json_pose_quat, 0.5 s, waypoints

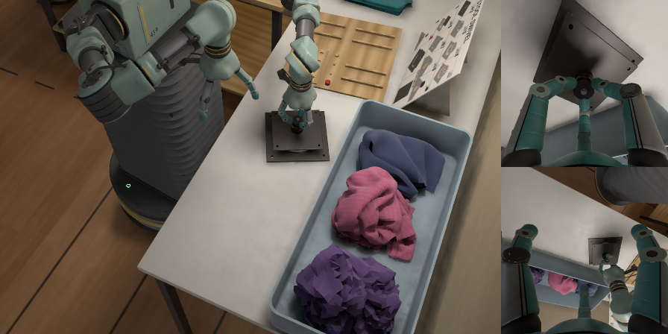R 443 -183 1117, 0 0 -100, 0 100 0, 142, tips 0 -82 147, 71 41 147, -71 41 147. L 555 24 870, 0 0 -100, -10 100 0, 27, tips 0 20 146, 19 -11 146, -19 -11 146. Base. Camera 987 -871 2110, -31 46 -83, 84 54 -2
{"right": {"position": [0.443, -0.183, 1.117], "rotation": [0.001, 0.000, -1.000, -0.001], "gripper": 0.142, "thumb": [0.000, -0.082, 0.147], "index": [0.071, 0.041, 0.147], "middle": [-0.071, 0.041, 0.147]}, "left": {"position": [0.555, 0.024, 0.870], "rotation": [0.000, 0.049, -0.999, 0.000], "gripper": 0.027, "thumb": [0.000, 0.020, 0.146], "index": [0.019, -0.011, 0.146], "middle": [-0.019, -0.011, 0.146]}, "base": [0.000, 0.000, 0.000]}

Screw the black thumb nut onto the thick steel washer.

{"right": {"position": [0.444, -0.183, 1.117], "rotation": [0.001, 0.000, -1.000, 0.000]}, "left": {"position": [0.555, 0.025, 0.869], "rotation": [0.001, -0.283, -0.959, 0.000], "gripper": 0.012, "thumb": [-0.001, 0.012, 0.142], "index": [0.007, -0.005, 0.141], "middle": [-0.007, -0.005, 0.140]}}
